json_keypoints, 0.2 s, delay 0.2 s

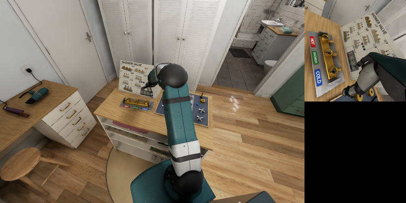R 668 -100 141, -9 -9 -99, 100 -3 -9, 48, tips 15 3 125, 15 87 126, 6 43 74. Base. Head -21 46. Camera -10 144 774, 66 -25 -71, -37 -93 -1
{"arm": {"points": [679.0, -89.1, 259.7, 634.1, -99.3, 143.8, 701.6, -101.1, 137.7], "thumb": [15.2, 2.7, 124.6], "index": [14.8, 87.5, 125.5], "middle": [6.4, 43.4, 73.8]}, "base": [0.0, 0.0, 0.000], "head": [-0.374, 0.805]}

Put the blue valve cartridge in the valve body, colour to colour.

{"arm": {"points": [661.2, -178.4, 255.8, 628.7, -182.4, 138.5, 669.5, -190.2, 134.9], "thumb": [15.1, 20.8, 124.5], "index": [14.8, 67.4, 125.7], "middle": [6.4, 43.4, 73.9]}, "base": [-0.3, 0.0, 0.000]}
